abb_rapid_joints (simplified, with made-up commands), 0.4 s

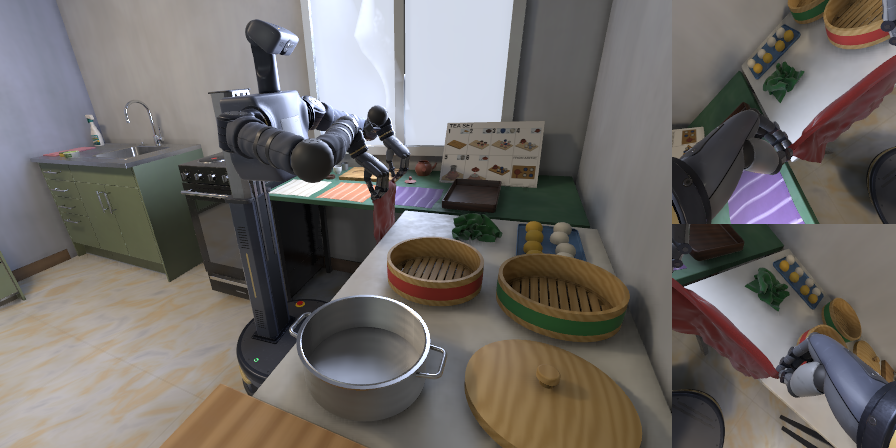R joints 81 28 -86 129 56 -97 92, 401 -37 171, -16 -2 -99, 98 9 -16, 0, tips 13 50 120, 20 56 125, 4 54 124, -12 51 122, -28 52 109. L joints 51 57 -50 136 56 -93 55, 413 195 171, -17 3 -99, -97 18 17, 0, tips 16 -44 122, 20 -59 125, 4 -55 125, -13 -51 122, -28 -53 109. Torso joints 681. Base. Camera 708 -1027 521, -38 84 -39, 92 38 -8
T_ROB_R: MoveAbsJ [81.3,28.5,-86.3,129.4,55.9,-96.8,92.4], v10, fine, tool0;
T_ROB_R: g_MoveTo 0.0;
T_ROB_R: Set_thumb [12.6,49.5,120.2];
T_ROB_R: Set_index [20.0,55.9,125.3];
T_ROB_R: Set_middle [3.7,53.7,123.8];
T_ROB_R: Set_ring [-12.2,51.1,121.7];
T_ROB_R: Set_little [-27.7,52.2,109.2];
T_ROB_L: MoveAbsJ [50.5,56.9,-50.1,135.8,56.0,-93.1,54.9], v10, fine, tool0;
T_ROB_L: g_MoveTo 0.0;
T_ROB_L: Set_thumb [16.4,-44.2,122.4];
T_ROB_L: Set_index [19.9,-58.9,125.5];
T_ROB_L: Set_middle [4.0,-55.2,125.1];
T_ROB_L: Set_ring [-12.6,-51.1,121.7];
T_ROB_L: Set_little [-28.0,-53.1,109.4];
Set_torso [681.4];
Set_base [0.0,0.0,0.0];

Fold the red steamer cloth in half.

T_ROB_R: MoveAbsJ [76.7,29.0,-90.5,125.6,48.2,-92.0,90.4], v150, fine, tool0;
T_ROB_R: Set_thumb [18.8,68.3,110.2];
T_ROB_R: Set_index [19.7,40.1,118.8];
T_ROB_R: Set_middle [4.7,48.7,121.5];
T_ROB_R: Set_ring [-12.2,51.0,121.7];
T_ROB_L: MoveAbsJ [44.7,57.2,-53.0,132.4,48.3,-85.8,53.1], v150, fine, tool0;
T_ROB_L: Set_thumb [19.1,-67.9,110.2];
T_ROB_L: Set_index [19.7,-41.9,118.4];
T_ROB_L: Set_middle [4.4,-47.9,121.2];
T_ROB_L: Set_little [-28.0,-53.0,109.4];
